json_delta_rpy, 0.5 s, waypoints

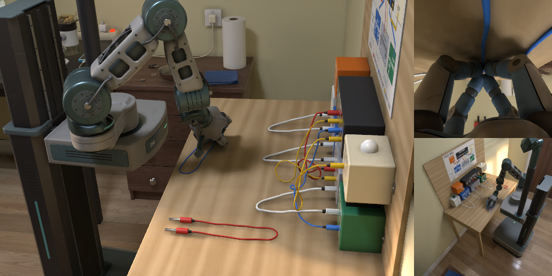R 310 191 802, 8 74 -66, -66 54 53, 2, tips 0 -13 155, 15 0 156, 0 9 153, -8 0 153. Base. Camera 676 -1212 1551, -24 85 -47, 97 25 -5

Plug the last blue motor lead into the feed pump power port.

{"arm": {"position": {"x": 8.4, "y": 0.6, "z": 20.9}, "rotation": {"roll": -0.5, "pitch": 0.2, "yaw": -1.2}, "grip": 0.00, "thumb": {"thumb_x": 0.0, "thumb_y": 24.1, "thumb_z": -15.2}, "index": {"index_x": -36.9, "index_y": 0.0, "index_z": -27.8}, "middle": {"middle_x": 0.0, "middle_y": -29.0, "middle_z": -23.5}, "ring": {"ring_x": 30.0, "ring_y": 0.0, "ring_z": -24.0}}}
